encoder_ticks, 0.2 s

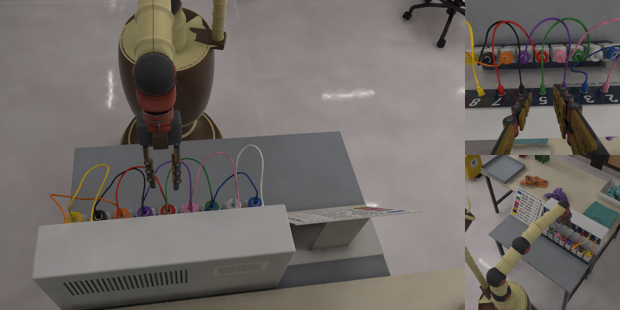R joints -11 3 58 36 1 68 -3, 736 147 1041, 25 6 -97, -25 97 0, 40. Torso joints 93. Base. Camera 1243 291 1904, -57 1 -82, -10 99 8
1918,2082,2709,2453,2057,2821,2010,40,93,0,0,2048

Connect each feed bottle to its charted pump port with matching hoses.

1921,1919,2799,2538,2064,2706,2004,40,93,0,0,2048
